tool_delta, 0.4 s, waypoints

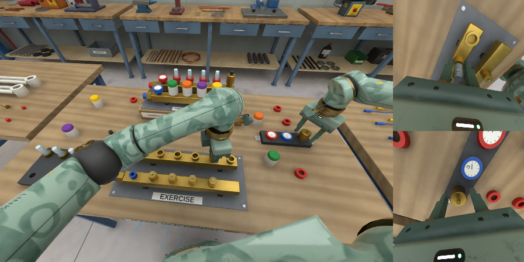R 424 452 364, -1 100 0, -56 -1 83, 52. L 56 420 252, -1 100 2, 14 2 -99, 26. Base. Head -14 50. Camera 1381, 0 77 64, 100 0 0

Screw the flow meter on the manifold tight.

R500501500500500500473 L499500499500500501511 B500500500
